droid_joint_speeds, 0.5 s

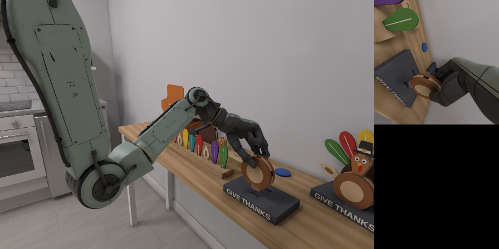R joints 2 0 118 -42 -80 -12, 530 -186 145, -14 -69 -71, 98 -22 2, 22, tips 20 34 149, 30 75 150, 8 75 149, -14 51 67. Torso joints 733. Base. Camera -39 -408 429, 71 64 -28, 67 -74 0

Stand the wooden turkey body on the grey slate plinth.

[0.01, -0.03, -0.03, 0.00, 0.05, 0.04, 0.94, 0.000, 0.000, 0.000, 0.000, 0.000, 0.000, 0.000, 0.000, 0.000, 0.000, 0.000, 0.000, 0.000, 0.000, 0.000, 0.000]
